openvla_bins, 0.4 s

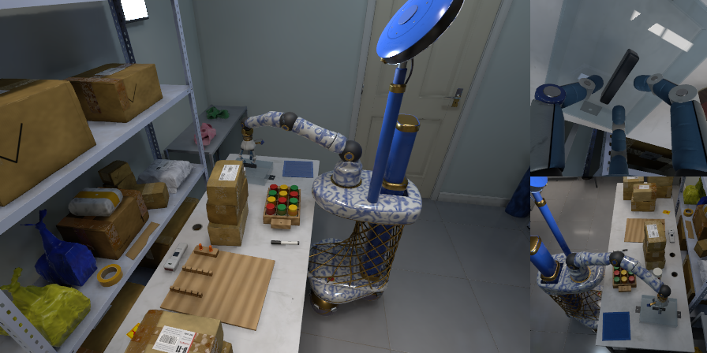R -100 -103 1826, 3 83 56, -30 54 -79, 42, tips 0 -29 147, 25 15 147, -25 15 147. Base. Camera 1041, -3 -83 -56

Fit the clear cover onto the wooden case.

129 148 139 128 127 127 72 128 127 129 130 129 129 126 129 129 128 128 128
